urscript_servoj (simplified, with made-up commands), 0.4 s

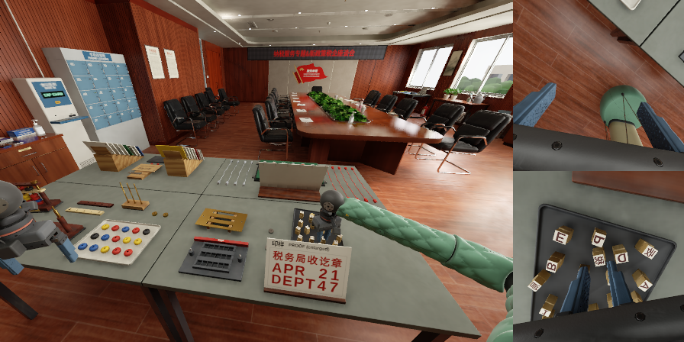R joints 16 67 -27 118 -114 93 -142, 596 -469 92, 0 -1 -100, 3 100 -1, 24. L joints 103 78 -104 125 -89 87 -134, 593 430 295, 0 0 -100, 0 -100 0, 110. Torso joints 753. Camera 147 -26 739, 84 -25 -48, -28 -96 0
right: servoj([0.2843, 1.1681, -0.4643, 2.0599, -1.9919, 1.6187, -2.4816])
right: rq_move(198)
left: servoj([1.8023, 1.3673, -1.8170, 2.1789, -1.5467, 1.5216, -2.3357])
left: rq_move(0)
set_torso([0.753])

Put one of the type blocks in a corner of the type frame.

right: servoj([0.2722, 1.1612, -0.4703, 2.0456, -2.0015, 1.5962, -2.4821])
